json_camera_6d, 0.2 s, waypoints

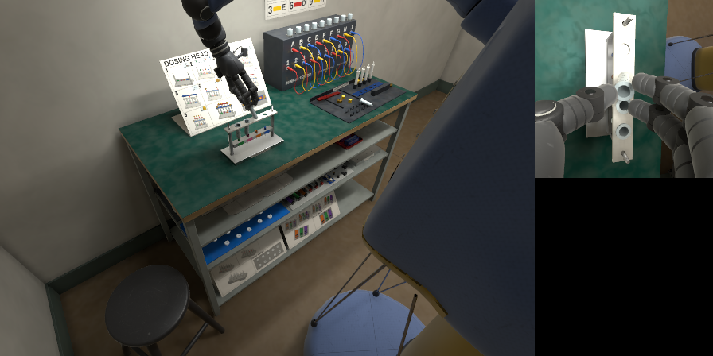R -68 -265 991, 41 69 59, 55 33 -76, 13, tips 0 -18 176, 15 18 178, -15 16 178. Base. Camera 1474, -1 -73 -68
{"arm": {"position": [-0.068, -0.265, 0.991], "rotation": [0.729, -0.638, 0.248, 0.552, 0.333, -0.765], "gripper": 0.013, "thumb": [0.000, -0.018, 0.176], "index": [0.015, 0.018, 0.178], "middle": [-0.015, 0.016, 0.178]}, "base": [0.000, 0.000, 0.000]}

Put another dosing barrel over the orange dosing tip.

{"arm": {"position": [-0.068, -0.265, 0.991], "rotation": [0.729, -0.638, 0.249, 0.552, 0.333, -0.765], "gripper": 0.005, "thumb": [0.000, -0.014, 0.176], "index": [0.015, 0.014, 0.178], "middle": [-0.015, 0.011, 0.178]}, "base": [0.000, 0.000, 0.000]}
